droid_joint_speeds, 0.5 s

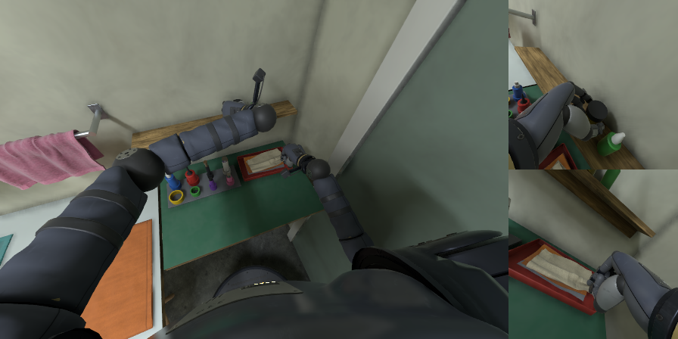R joints 0 18 -2 109 19 -46 5, 560 -250 76, 40 10 -91, 91 6 41, 0, tips 21 44 80, 18 48 124, 6 44 74, -10 40 66, -23 39 59. L joints 74 -6 -82 71 6 -98 159, 680 -87 282, 80 -29 -53, -34 -94 0, 24, tips 15 -20 124, 15 -73 125, 6 -44 65, -10 -40 58, -21 -40 52. Torso joints 729. Base. Camera 122 -17 652, 58 -14 -81, -23 -97 0

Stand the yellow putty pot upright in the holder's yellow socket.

[0.00, 0.00, 0.00, 0.00, 0.00, 0.00, 0.00, 1.00, 0.000, 0.000, 0.000, 0.000, 0.000, 0.000, 0.000, 0.000, 0.000, 0.000, 0.000, 0.000, 0.000, 0.000, 0.000, -0.05, 0.24, -0.03, 0.63, 0.00, -0.34, 0.05, 0.91, 0.000, 0.000, 0.000, 0.000, 0.000, 0.000, 0.000, -0.002, -0.004, -0.001, -0.002, -0.003, -0.001, -0.002, -0.002, 0.001, 0.000, 0.000, 0.000]
